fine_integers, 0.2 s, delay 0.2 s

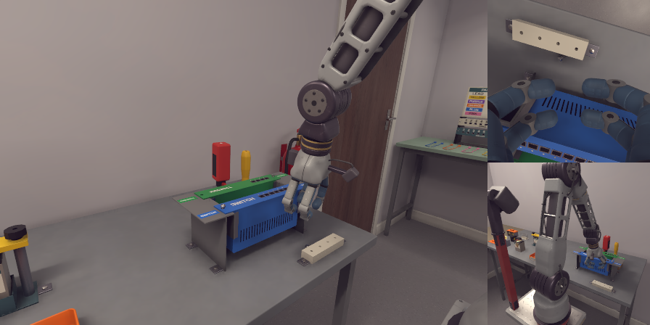R 675 -48 115, 17 -11 -98, -26 95 -16, 25, tips 19 -20 131, 18 21 130, -18 20 131, -18 -20 131. Base. Camera 336 412 377, 74 -61 -27, -63 -78 3
67478,-4775,11507,-4188,29548,-2046,2476,1884,-2004,13107,1842,2072,13039,-1842,2012,13066,-1842,-2004,13090,0,0,0

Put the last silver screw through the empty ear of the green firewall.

68811,-7388,6968,-709,29288,1449,2443,1882,-2001,13114,1842,2014,13009,-1842,2022,13059,-1842,-2013,13082,2,-18,0
